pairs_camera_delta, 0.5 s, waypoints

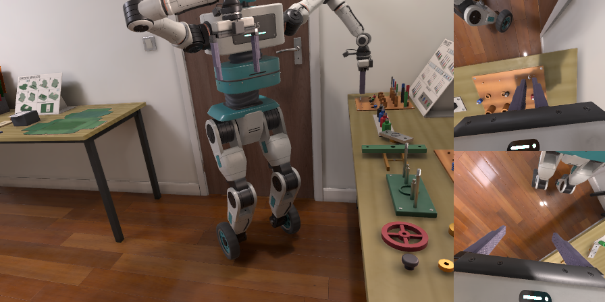R 39 -261 1094, 13 91 39, 90 -27 34, 128. L 711 -316 1730, 13 92 38, 30 -40 87, 17. Base. Camera 1264, -13 -91 -39

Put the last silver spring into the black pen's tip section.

R: position x=+0 y=+0 z=+0 | L: position x=+3 y=+21 z=+10 rotation rx=+0.3 ry=+0.0 rz=-0.1 | base forward=+0 left=+0 turn_left=+0.0
